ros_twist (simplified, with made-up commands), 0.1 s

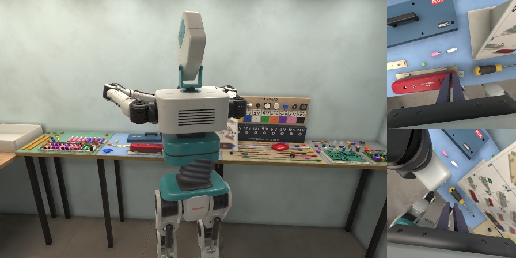R 325 -21 169, 0 0 -100, 43 -90 0, 12. L 393 93 81, -1 -2 -100, -27 -96 2, 7. Base. Camera -1049 264 712, 91 -23 -35, -24 -97 2

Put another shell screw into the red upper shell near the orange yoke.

right_twist: {linear: {x: 0.000, y: 0.000, z: 0.000}, angular: {x: 0.00, y: 0.00, z: 0.00}}
right_gripper: {position: 0.013}
left_twist: {linear: {x: -0.003, y: 0.005, z: -0.034}, angular: {x: -0.01, y: -0.06, z: 0.00}}
left_gripper: {position: 0.004}
cmd_vel: {linear: {x: 0.000, y: 0.000}, angular: {z: 0.00}}
